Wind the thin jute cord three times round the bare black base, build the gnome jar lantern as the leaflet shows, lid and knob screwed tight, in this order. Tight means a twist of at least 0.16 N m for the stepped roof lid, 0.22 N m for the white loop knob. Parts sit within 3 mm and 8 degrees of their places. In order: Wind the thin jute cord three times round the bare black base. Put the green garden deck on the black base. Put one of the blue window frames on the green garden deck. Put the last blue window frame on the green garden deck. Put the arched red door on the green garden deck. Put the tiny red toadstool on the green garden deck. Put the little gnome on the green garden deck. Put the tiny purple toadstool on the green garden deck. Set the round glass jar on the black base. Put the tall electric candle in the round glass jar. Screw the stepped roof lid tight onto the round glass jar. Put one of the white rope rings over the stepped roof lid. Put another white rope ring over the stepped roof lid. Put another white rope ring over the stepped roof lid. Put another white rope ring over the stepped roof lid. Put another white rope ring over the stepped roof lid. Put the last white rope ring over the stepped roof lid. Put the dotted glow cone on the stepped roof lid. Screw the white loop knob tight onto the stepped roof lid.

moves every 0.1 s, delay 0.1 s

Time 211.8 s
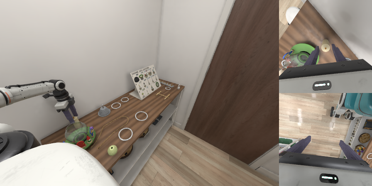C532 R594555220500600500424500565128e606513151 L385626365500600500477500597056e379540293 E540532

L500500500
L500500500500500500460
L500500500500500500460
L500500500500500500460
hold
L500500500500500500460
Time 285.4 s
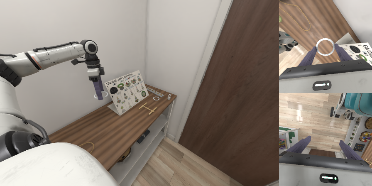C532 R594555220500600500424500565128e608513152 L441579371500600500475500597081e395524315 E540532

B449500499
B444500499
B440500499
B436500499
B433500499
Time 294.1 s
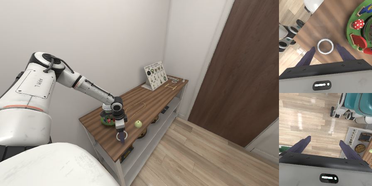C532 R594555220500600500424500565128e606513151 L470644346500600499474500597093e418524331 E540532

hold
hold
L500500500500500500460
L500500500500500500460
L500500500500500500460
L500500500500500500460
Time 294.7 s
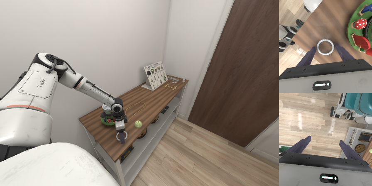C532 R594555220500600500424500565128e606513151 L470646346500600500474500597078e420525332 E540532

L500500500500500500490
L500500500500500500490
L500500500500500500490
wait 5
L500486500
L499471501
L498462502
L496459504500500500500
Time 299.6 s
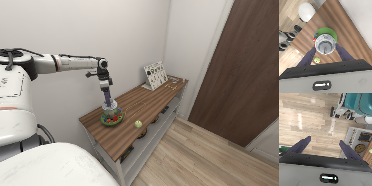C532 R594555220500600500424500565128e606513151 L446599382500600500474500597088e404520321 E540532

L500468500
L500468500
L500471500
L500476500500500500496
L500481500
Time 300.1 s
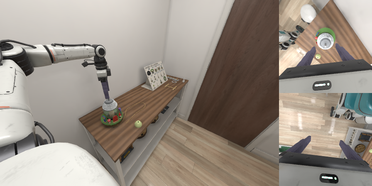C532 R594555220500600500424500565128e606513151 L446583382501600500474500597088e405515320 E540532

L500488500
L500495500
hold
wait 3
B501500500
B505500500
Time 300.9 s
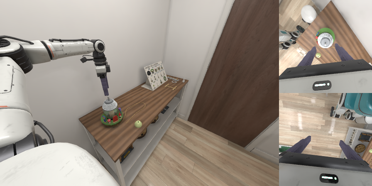C532 R594555220500600500424500565128e606513151 L446579382500600500474500597084e405513319 E540532

B509500500
B514500500
B518500500
B523500501
B528500501
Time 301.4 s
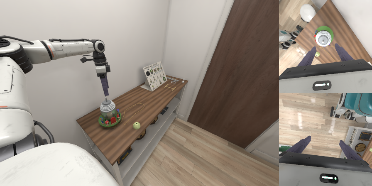C532 R594555221500600500424500565128e607513151 L446579382500600500474500597084e405513319 E540532

B532500501
B536500500
B540500500
B544500501
B548500501
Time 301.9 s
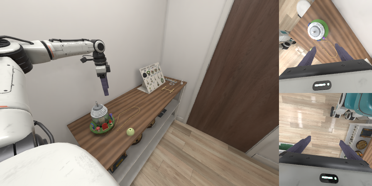C532 R594555221500600500424500565128e607513151 L446579382500600500474500597084e405513319 E540532

B551500501
B554500501
B558500501
B561500501
B563500501
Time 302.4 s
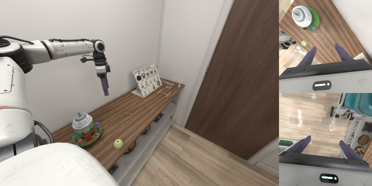C532 R594555221500600500424500565128e607513151 L446579382500600500474500597084e405513319 E540532

B565500501
B568500501
B570500501
B571500502
B572500502
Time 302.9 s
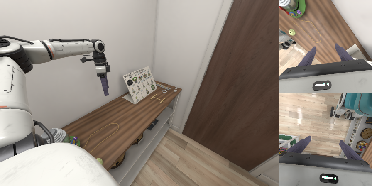C532 R594555220500600500424500565128e606513151 L446579382500600500474500597084e405513319 E540532

B573501501
B574501501
B574500501
B574500501
B574500501
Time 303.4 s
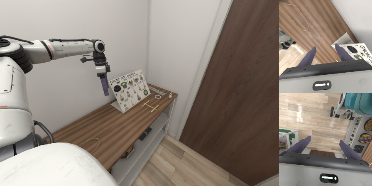C532 R594555220500600500424500565128e607513151 L446579382500600500474500597084e405513319 E540532

B574500502
B573500502
B572500501
B570500501
B568500501
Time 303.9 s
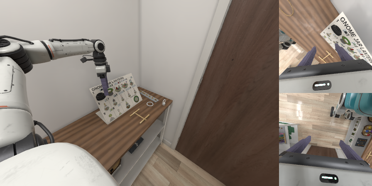C532 R594555220500600500424500565128e606513151 L446579382500600500474500597084e405513319 E540532

B567500501
B565500501
B562500501
B559500501
B556500501
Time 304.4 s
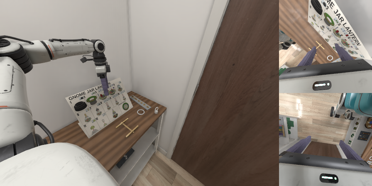C532 R594555220500600500424500565128e606513151 L446579382500600500474500597084e405513319 E540532

B553500501
B549500501
B545500501
B542500501
B538500501
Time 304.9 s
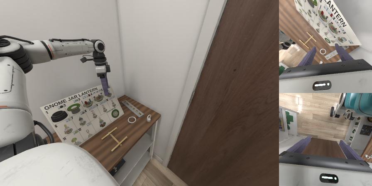C532 R594555220500600500424500565128e606513151 L446579382500600500474500597084e405513319 E540532

B534500501
B529500500
B525500500
B521500500
B516500501
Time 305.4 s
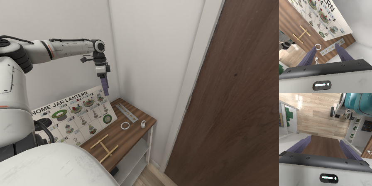C532 R594555220500600500424500565128e606513151 L446579382500600500474500597084e405513319 E540532

B511500500
B506500500
hold
hold
L506513494
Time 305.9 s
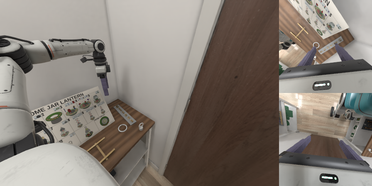C532 R594555220500600500424500565128e606513151 L446579382500600500474500597084e405513319 E540532

L512529489
L517542485
L521549481500501500500
L523553479
L523553479
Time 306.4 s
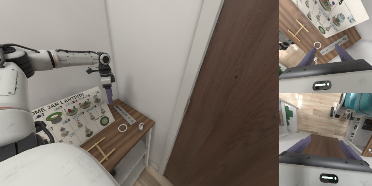C532 R594555220500600500424500565128e607513151 L453596376500600500475500597084e404518320 E540532

L523553480500501500500
L523553480
L523552480500501499500
L521549482
L514541489
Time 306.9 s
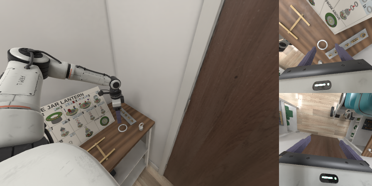C532 R594555220500600500424500565128e606513151 L466625364499600500476500597084e413520327 E540532

L507531494
L503516499
hold
hold
hold
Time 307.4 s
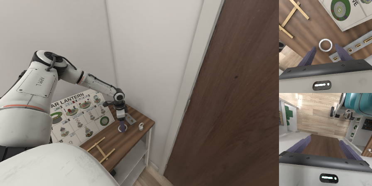C532 R594555220500600500424500565128e606513151 L470639361500600500476500597084e421523332 E540532

hold
L499508500
L499515501
L499516501
L500513500
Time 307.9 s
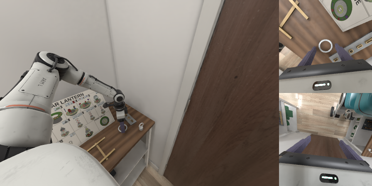C532 R594555220500600500424500565128e606513151 L469642361500600500476500597084e422524333 E540532

L500507500
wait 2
L500500500500500500460
L500500499500500500460
L500500499500500500460
L500500500
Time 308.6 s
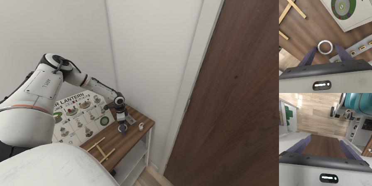C532 R594555220500600500424500565128e606513151 L469645361500600500476500597084e423525333 E540532

L500500500500500500460
L500500500500500500490
L500500500500500500490
L500500500500500500490
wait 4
L499486500
L496471500
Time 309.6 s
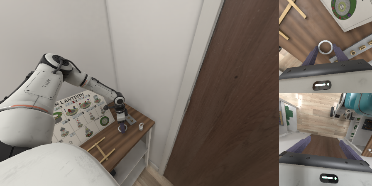C532 R594555220500600500424500565128e606513151 L469645361500600500476500597066e423525333 E540532

L488460499
L480458498
L480465498499499500500
L483475498499499501500e472510483
L484479498
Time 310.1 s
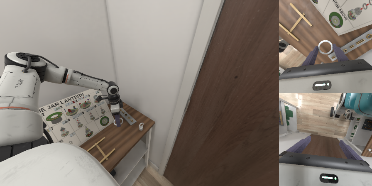C532 R594555221500600500424500565128e607513151 L463626361501600501476500597066e407523324 E540532

L484479498
L484478498e483506486
L484478498e490485487
L482476498e497465487
L481476498e498463485
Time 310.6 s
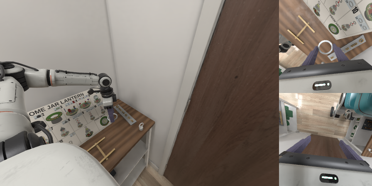C532 R594554220500600500424500565128e607513151 L455614360501600500476500597066e396526316 E540532

L480473498500499500500
L474464497
L468454497
L465450497499499500500
L467453496499499501500
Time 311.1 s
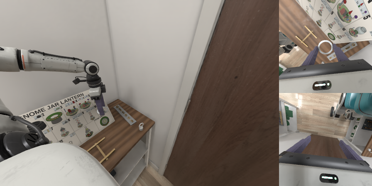C532 R594555220500600500424500565128e607513151 L441596359501600501475499597066e393508304 E540532

L473463497
L481474498
L490487499
hold
hold
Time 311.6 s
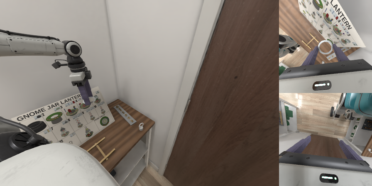C532 R594555221500600500424500565128e607513151 L429579357500600500474500597066e390502293 E540532

hold
hold
hold
B497500500
B492500500
B487500500
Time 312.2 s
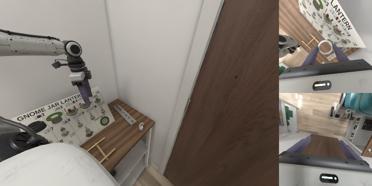C532 R594555220500600500424500565128e606513151 L429579357500600500474500597066e391502293 E540532

B481500500
B476500499
B471500499
B467500499
B462500500
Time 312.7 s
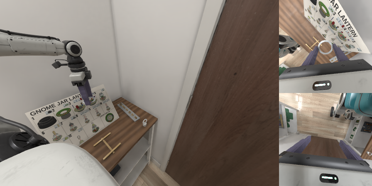C532 R594555220500600500424500565128e608513152 L429579357500600500474500597066e392502294 E540532

B457500500
B453500499
B449500499
B445500499
L500500500 B442500499
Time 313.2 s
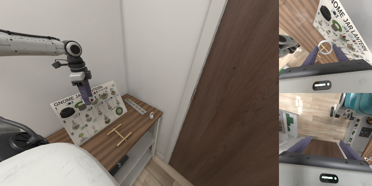C532 R594555220500600500424500565128e608513153 L429579357500600500474500597066e392502295 E540532

B439500499
B436500499
B434500499
B432500498
B429500498
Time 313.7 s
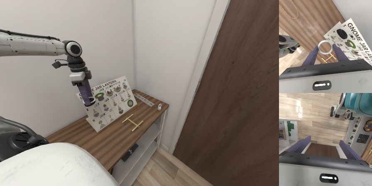C532 R594555220500600500424500565128e609513154 L429579357500600500474500597066e393502296 E540532

B428500499
B427500499
B427501499
B426501499
B426500499
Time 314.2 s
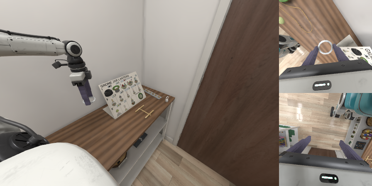C532 R594555220500600500424500565128e609513154 L429579357500600500474500597066e393502296 E540532

B427500498
B428500498
B429500499
B430500499
B432500499
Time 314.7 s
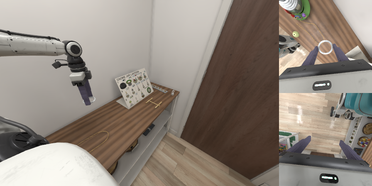C532 R594555220500600500424500565128e609513154 L429579357500600500474500597066e393502296 E540532

B435500499
B438500499
B440500499
B443500499
B447500499
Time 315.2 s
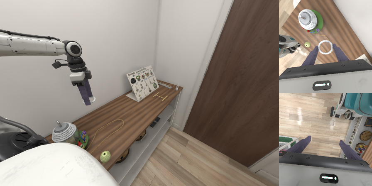C532 R594555220500600500424500565128e609513153 L429579357500600500474500597066e393502296 E540532

B452500499
B456500499
B460500499
B464500499
B469500500
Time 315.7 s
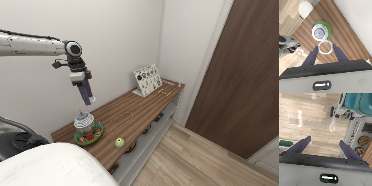C532 R594555221500600500424500565128e608513153 L429579357500600500474500597066e392502295 E540532

B474500500
B479500500
B484500499
B489500499
hold
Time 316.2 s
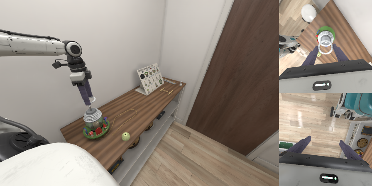C532 R594555221500600500424500565128e607513152 L429579357500600500474500597066e391502294 E540532

hold
hold
hold
hold
L495505501
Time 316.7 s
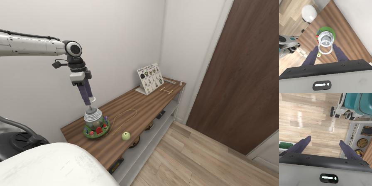C532 R594555220500600500424500565128e606513151 L429579357500600500474500597066e391502293 E540532

L491510502500499500500
L492512502
L496512501
L499507500
hold
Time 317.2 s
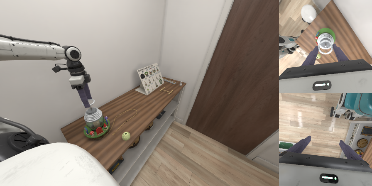C532 R594555220500600500424500565128e607513151 L426584358500600500473500596066e390503293 E540532

hold
L500500500
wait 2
L500508500
L501517501
L501523501
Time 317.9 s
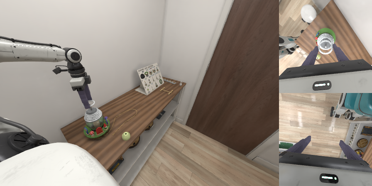C532 R594555221500600500424500565128e606513151 L426587358500600500473500596066e390504294 E540532

L500525500
L500520500
L500514500
L500511499
L500509500
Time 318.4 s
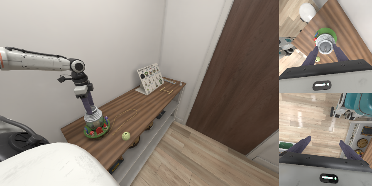C532 R594555220500600500424500565128e606513151 L426597358500600500473500596066e389507297 E540532

L500506500
hold
hold
hold
L500500500500500499514
hold
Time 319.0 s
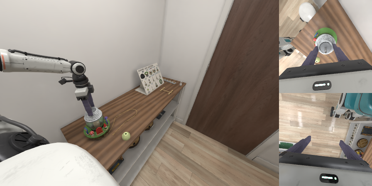C532 R594555220500600500424500565128e606513151 L426599358500600500473500596066e389508297 E540532

L499499500500500500500
hold
hold
hold
L500495500
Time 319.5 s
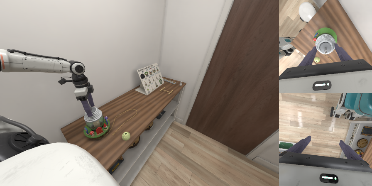C532 R594555220500600500424500565128e606513151 L426599358500600500473500596080e389508297 E540532

L500484500
L500474501
L500469500e502490493
L507470498e504489495
L520475495
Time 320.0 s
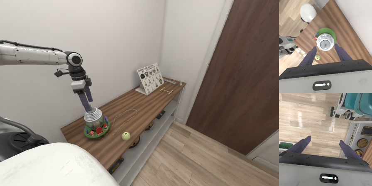C532 R594555220500600500424500565128e607513151 L426587358500600500473500596080e389505294 E540532

L536485492500500500497
L551497489500500500497
L554514488e513503525
L547534489e513509528
L539547491e512517530
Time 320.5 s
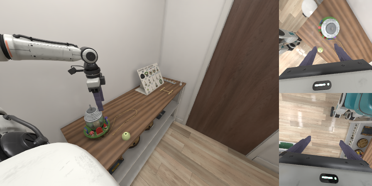C532 R594555221500600500424500565128e606513151 L449586353499600500473499596077e394503301 E540532

L536552492e514521532
L533551493e514529532
L529547494500500499497e514530529
L527543495e521514525
L528545495e539494526
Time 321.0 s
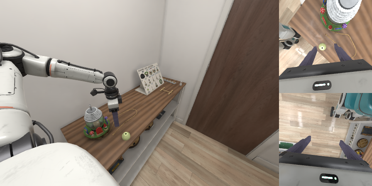C532 R594555220500600500424500565128e607513151 L466613348499600500473500596077e403515318 E540532

L529548495e548492527
L522544496
L512534498
L504519500
L501507500
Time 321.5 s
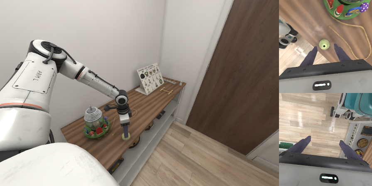C532 R594555220500600500424500565128e606513151 L477634346499600500473500596074e424515331 E540532

hold
hold
hold
L500512498
L501524496
L501526497
